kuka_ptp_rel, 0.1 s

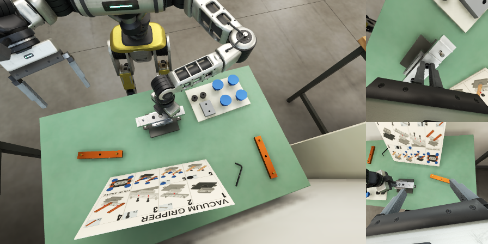R joints 87 48 -48 122 -97 101 44, 429 -155 348, 52 24 -82, 42 -91 0, 110. L joints 87 35 -93 105 -94 86 -163, 420 111 103, 0 0 -100, 80 60 0, 12. Torso joints 414. Base. Camera 690 119 762, -32 8 -94, 13 99 4

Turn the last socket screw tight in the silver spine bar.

L: PTP_REL {A1 -0.02, A2 0.00, A3 0.01, A4 -0.03, A5 0.02, A6 -0.02, A7 0.07}
L: GRIP(27.2)
